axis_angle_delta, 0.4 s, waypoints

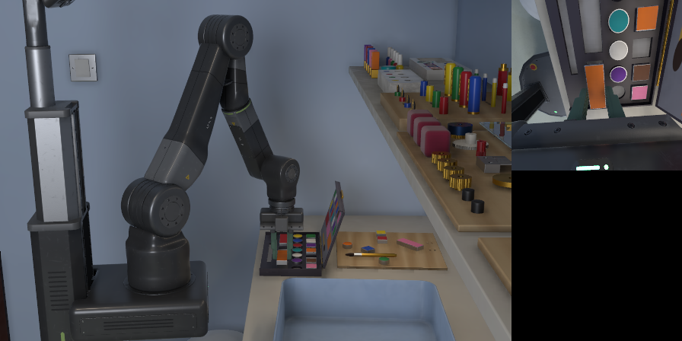R 367 188 44, 0 0 -100, 99 -14 0, 27. Base. Camera 182 -1568 731, 7 97 -25, 100 -7 -2

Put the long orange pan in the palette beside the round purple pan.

position: 0.0 0.0 -1.4; gripper: 0.0
base: 0.0 0.0 0.0
